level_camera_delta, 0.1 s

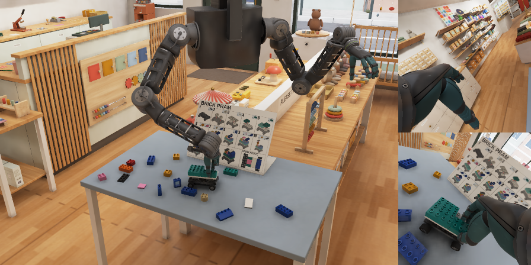R 28 881 1475, -4 100 1, 20 0 98, 25, tips 14 24 124, 23 65 125, 6 65 124, -10 43 56. L 675 492 1581, 10 94 -33, -30 34 89, 96, tips 15 12 123, 21 -106 124, 4 -106 125, -13 -107 122. Base. Camera 959, -1 42 91, 100 2 0

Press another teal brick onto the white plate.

R500502501500500500485t505534488i498484495m499485493r500500500 L500500500 B500500500
